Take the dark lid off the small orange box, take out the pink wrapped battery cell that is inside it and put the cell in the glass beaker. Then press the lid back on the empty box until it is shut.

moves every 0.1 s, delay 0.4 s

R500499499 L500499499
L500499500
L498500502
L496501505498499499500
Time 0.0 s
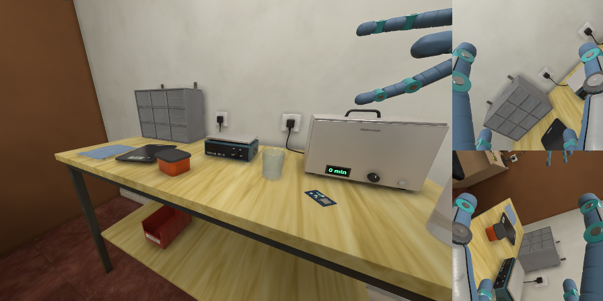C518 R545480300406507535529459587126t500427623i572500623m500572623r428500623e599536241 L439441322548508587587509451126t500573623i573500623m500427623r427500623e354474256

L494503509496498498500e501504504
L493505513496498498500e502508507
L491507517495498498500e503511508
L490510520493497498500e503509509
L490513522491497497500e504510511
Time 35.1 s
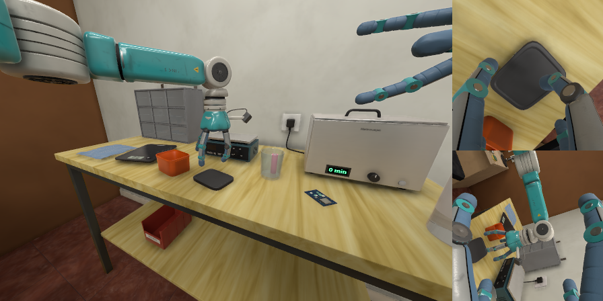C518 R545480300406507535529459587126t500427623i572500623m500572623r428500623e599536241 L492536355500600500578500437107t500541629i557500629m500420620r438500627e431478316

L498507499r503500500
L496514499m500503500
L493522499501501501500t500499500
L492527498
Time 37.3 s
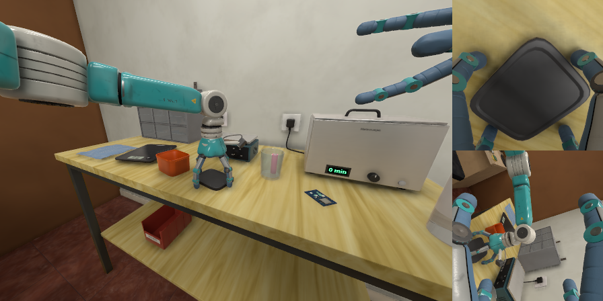C518 R545480300406507535529459587126t500427623i572500623m500572623r428500623e599536241 L489553355499600500577501437111t500563623i561500623m500439623r438500623e430487315

Li494500501r507500501
Lm500499499
Li495500500r506500500
hold
Li495500500m500499500r506500500
Li495500500r506500500
Li495500500r506500500
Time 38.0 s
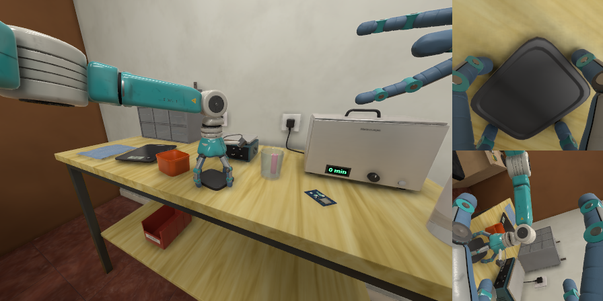C518 R545479300406507535529459587126t500427623i572500623m500572623r428500623e599536241 L489553355499600501577501437113t500565623i554500623m500438623r445500623e430487315

Li495500500r506500500
Lt500492501i494500500m500506501r506500501
Lt500485502i486500500m500515502r515500500
Lt500480501i478500498m500523501r523500498
Li476500497m500524501r525500497
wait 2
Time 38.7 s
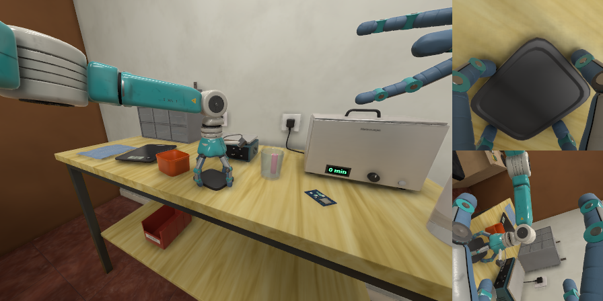C518 R545479300406507535529459587126t500427623i572500623m500572623r428500623e599536241 L489553355499600501577501437112t500563623i551500623m500438623r449500622e430487315

Lr523500497
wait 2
L500494499
L500486499
L500475500
L499467500
L499463499
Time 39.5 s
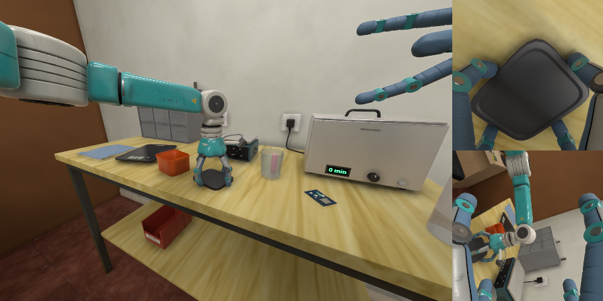C518 R545479300406507535529459587126t500427623i572500623m500572623r428500623e599536241 L489553355499600501577501437107t500560623i549500623m500440624r451500623e430487315

L498462500
L491464503
L482469507501500500500
L468481512503500500500i477499497r524499497
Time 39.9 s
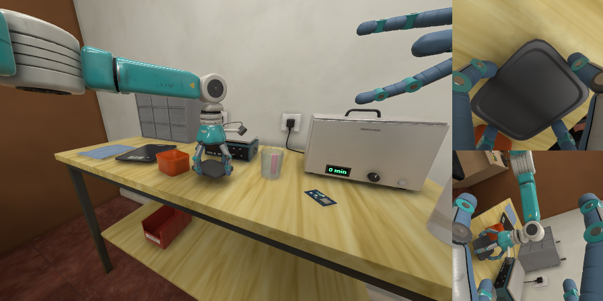C518 R545479300406507534529459587126t500427623i572500623m500572623r428500623e599536241 L489542355499600501577501437107t500560623i549500623m500440624r451500623e429483316

L458493516504500499500
L452500519505500499500i477499497m500524501r524499497
L452503519505500500500i477499497r523499497
L457504516504500500500i477499497r523499497
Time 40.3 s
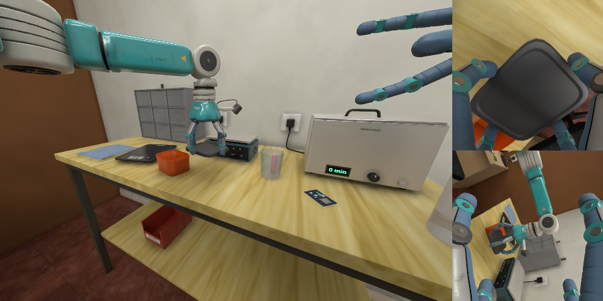C518 R545479300406507534529459587126t500427623i572500623m500572623r428500623e599536241 L483529357499600502577502437107t500560623i549500623m500440624r451500623e425475316

L464502514503500500500i477498497r523499497
L474501510503500500500i477498497r523498497
L483500506i477498497r523498497
L492500502i477498497r523498497
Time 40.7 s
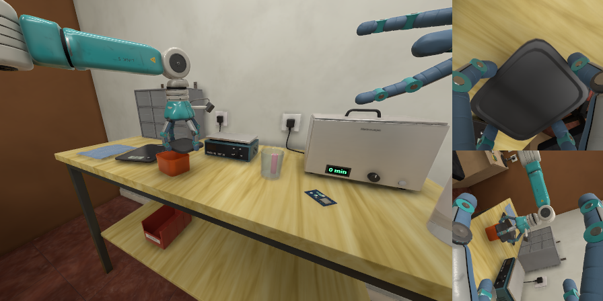C518 R545479300406507534529459587126t500427623i572500623m500572623r428500623e599536241 L463529365500600509577505437107t500560623i549500623m500440624r451500623e410474313

L497499500i477498497r523498497
Li477498497r523498497
Li477498497r523498497
L500499499t500478500i472498495m500530499r529498495
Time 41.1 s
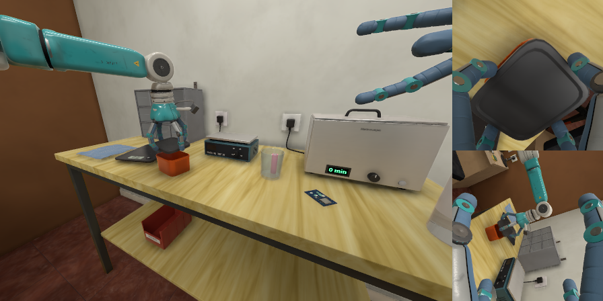C518 R545479300406507534529459587126t500427623i572500623m500572623r428500623e599536241 L453530369500599512577507437107t500560623i549500623m500440624r451500623e403474311

L500505500t500466497i456498487m500548493r544498487
L500511500t500459494i449498480m500556487r551498480
L500514499i449498480m500557487r551498480
L500514500i449498480r551498480
L500509503i449498480r551498480
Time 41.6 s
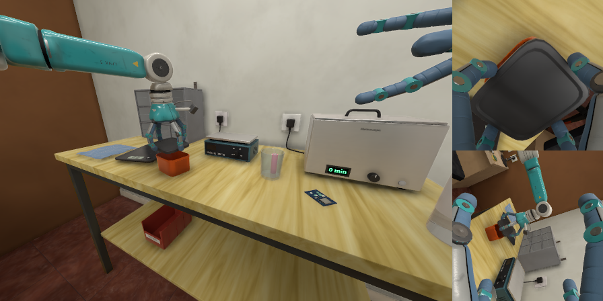C518 R545479300406507535529459587126t500427623i572500623m500572623r428500623e599536241 L453531370500599512577507437107t500560623i549500623m500440624r451500623e403474311

L499503506i449498480r551498480
L499499508i449498480r551498480
L499499507i449498480r551498480
L500499504499500500500i449498480r551498480
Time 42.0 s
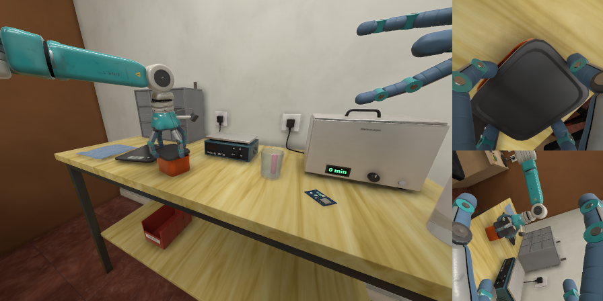C518 R545479300406507535529459587126t500427623i572500623m500572623r428500623e599536241 L453537370500599512577507437106t500560623i548500623m500440624r452500623e403477311

L500500502498500500500i449498480r551498480
L500501501497500500500i449498480r551498480
L500501500495500500500i449498480r551498480
L500501500494500500500i449498480r551498480
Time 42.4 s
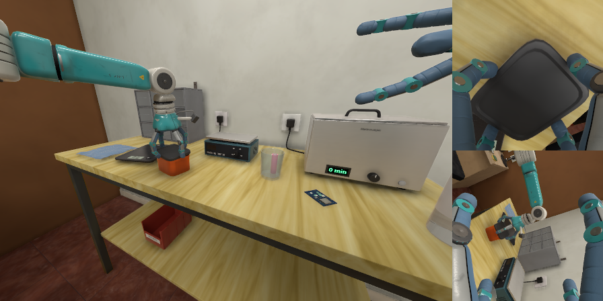C518 R545479300406507535529459587126t500427623i572500623m500572623r428500623e599536241 L453538373500599512577507437106t500559623i548500623m500440624r452500623e406478312

L500501501495500500500i449497480r551497480
L500501500496500500500i449497480r551497480
L499501500i449497480r551497480
L500504499499500500500i449497480r551497480
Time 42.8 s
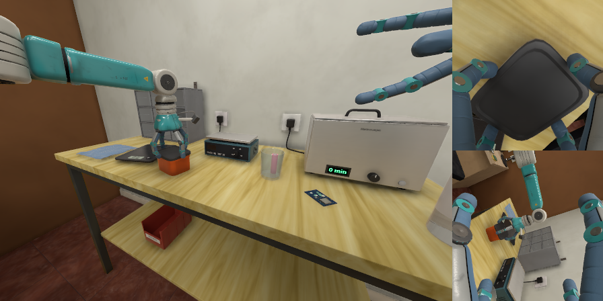C518 R545479300406507535529459587126t500427623i572500623m500572623r428500623e599536241 L453539374500600505577503437106t500559623i548500623m500440624r452500623e409479313

L500507499i449497480r551497480
L500509499i449497480r551497480
L499512499i449497480r551497480
L499516499i450497480r551497480
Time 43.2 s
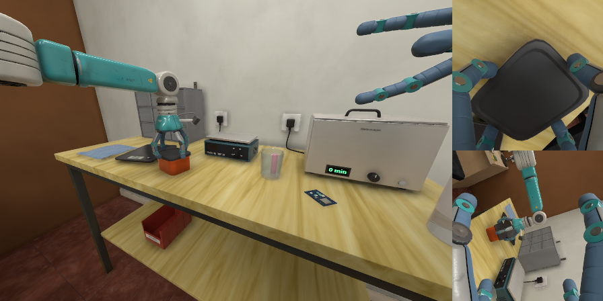C518 R545479300406507535529459587126t500427623i572500623m500572623r428500623e599536241 L453540374500600501577500437106t500560623i548500623m500440624r452500623e412479314

L499518499
L499518499
hold
hold
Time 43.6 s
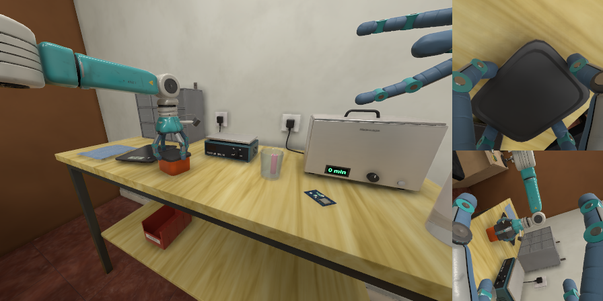C518 R545479300406507535529459587126t500427623i572500623m500572623r428500623e599536241 L453541375500600501577500437106t500559623i548500623m500440623r451500623e413480314

L499512499
L499507499
L499501499
L499494499
L499489499
L500486499
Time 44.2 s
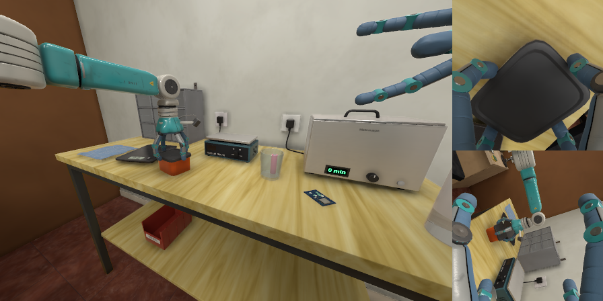C518 R545480300406507535529459587126t500427623i572500623m500572623r428500623e599536241 L453541375500600501577501437106t500559623i548500623m500440623r451500623e413481315

L500490498
hold
hold
hold
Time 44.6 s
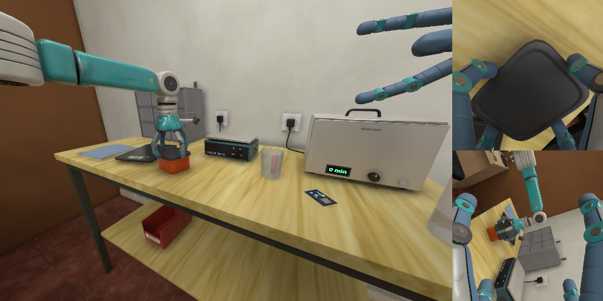C518 R545479300406507534529459587126t500427623i572500623m500572623r428500623e599536240 L453539374500600500577500437106t500559623i548500623m500440624r451500623e413479314

L500501500
L500505500
L500507499
L500506499
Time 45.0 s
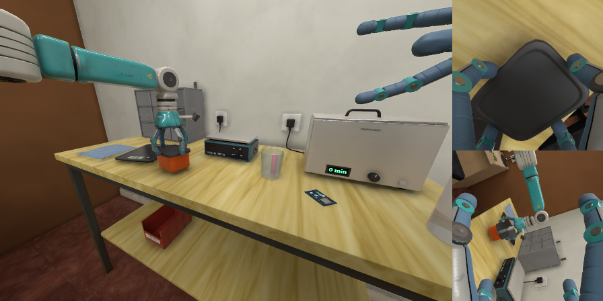C518 R545479300406507535529459587126t500427623i572500623m500572623r428500623e599536241 L453537374500600500577500437106t500559623i548500623m500440624r451500623e412478314

hold
hold
hold
Lt500479500i472500495m500530499r528500495
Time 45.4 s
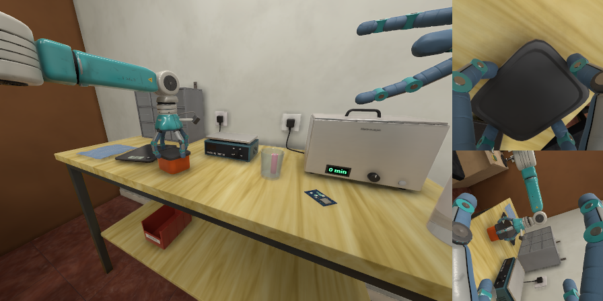C518 R545479300406507535529459587126t500427623i572500623m500572623r428500623e599536241 L453540374500600500577500437106t500559623i548500623m500440624r451500623e413479314

Lt500499500i500500501m500500501r500500501
Lt500501500i501500500m500499500r499500500
Lt500502500i502500500m500497500r498500500
L499499499t500503500i503500500m500497500r497500500
Lt500505500i511500500m500492500r489500500
Lt500510500i519500500m500491500r481500500
Lt500506500i516500500r484500500
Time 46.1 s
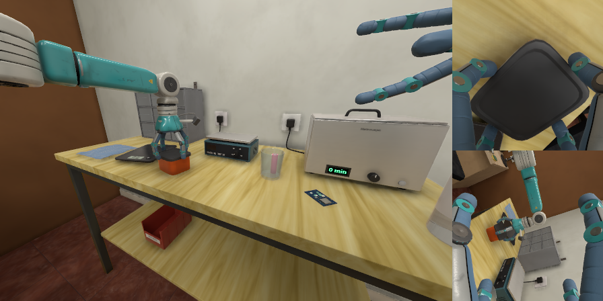C518 R545479300406507535529459587126t500427623i572500623m500572623r428500623e599536241 L453540374500600500577500437110t500561622i550500623m500438624r449500623e413480314

Li509500499r491500499
Lt500499501m500501500r498500500
Lm500503500
Lt500499500m500503500
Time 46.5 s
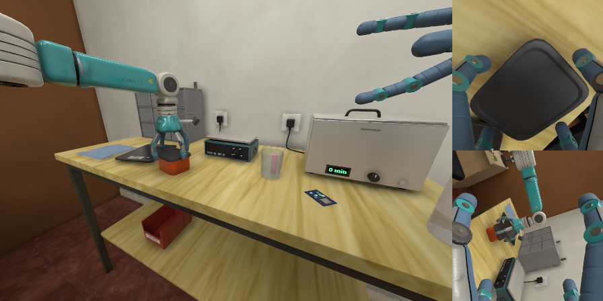C518 R545479300406507534529459587126t500427623i572500623m500572623r428500623e599536241 L453540374500600500577500437124t500568623i560500624m500430623r439500624e413480314

Lt500499500
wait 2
L500491499t500503500i503500500m500497500r497500500
L500482499
L500470499
L500462496501500500500t500501500m500499500
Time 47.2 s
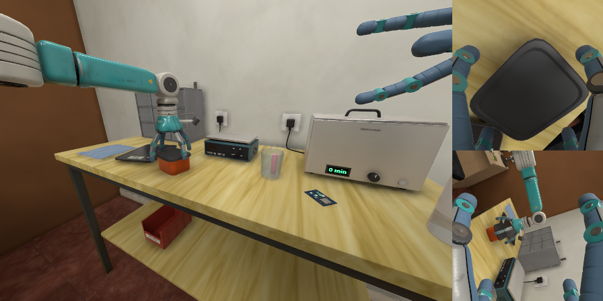C518 R545479300406507534529459587126t500427623i572500623m500572623r428500623e599536241 L453540374500600500577500437125t500569623i569500623m500431624r430500623e413480314

L498458490508500499500
L496458482514500498500
L495460475519500497500
L495465471522500496500
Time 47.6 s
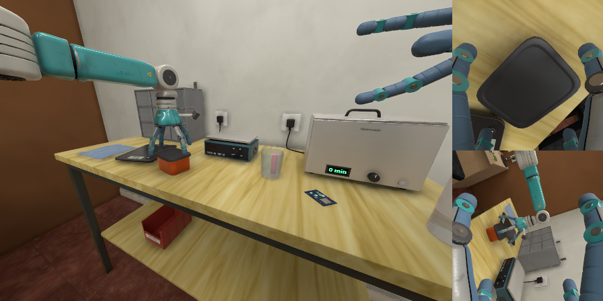C518 R545479300406507534529459587126t500427623i572500623m500572623r428500623e599536241 L453533374500600500577500437126t500572623i572500623m500428623r427500623e412476314

L496473472521500496500
L498481478515500497500
L500489487508501499500
L500495495503501500500
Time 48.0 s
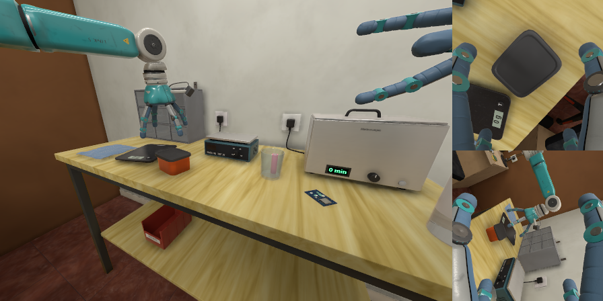C518 R545479300406507534529459587126t500427623i572500623m500572623r428500623e599536241 L452516368503598519578510438126t500573623i572500623m500427623r427500623e398467308

hold
hold
hold
hold
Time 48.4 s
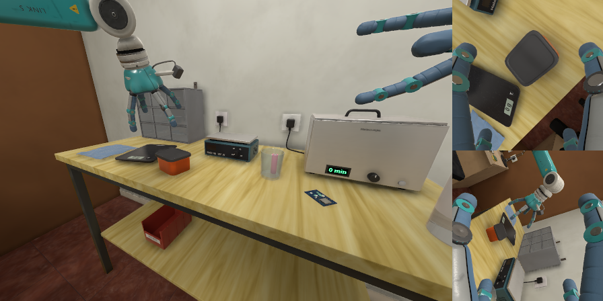C518 R545479300406507534529459587126t500427623i572500623m500572623r428500623e599536241 L451508360506591541578521441126t500573623i572500623m500427623r427500623e385463300

L500499499
hold
hold
hold
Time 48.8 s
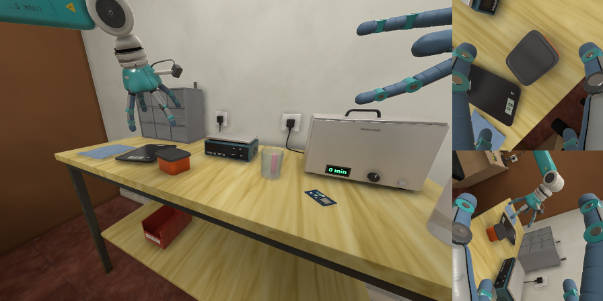C518 R545479300406507534529459587126t500427623i572500623m500572623r428500623e599536241 L450507359507591542578521441126t500573623i572500623m500427623r427500623e385463300

hold
hold
hold
hold
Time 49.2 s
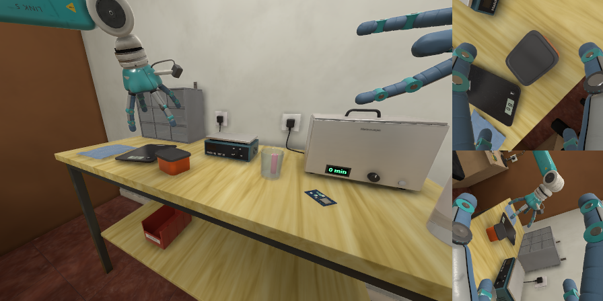C518 R545479300406507535529459587126t500427623i572500623m500572623r428500623e599536241 L450508359507591542578521441126t500573623i572500623m500427623r427500623e385463300

done
